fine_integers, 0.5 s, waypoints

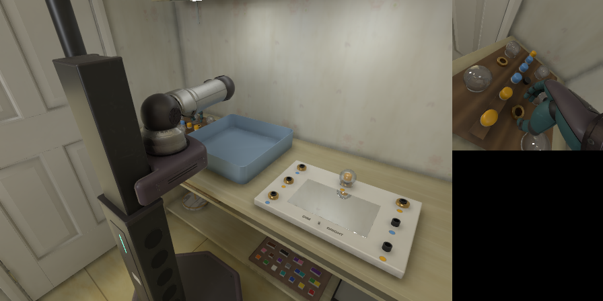R 585 454 60, -1 -1 -100, -5 100 -1, 46, tips 15 16 124, 23 77 125, 6 77 126, -10 40 66, -21 39 60. Base. Camera -309 -584 606, 64 59 -49, 65 -76 -5
58525,45394,5990,855,-31317,83,4590,1544,1639,12428,2348,7726,12544,632,7731,12571,-979,4044,6618,-2101,3904,5971,0,0,0

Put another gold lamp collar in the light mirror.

58644,45272,2215,917,-31444,-3,4639,1549,1648,12429,2341,7798,12533,636,7720,12572,-983,4067,6574,-2091,3934,5921,1,18,0
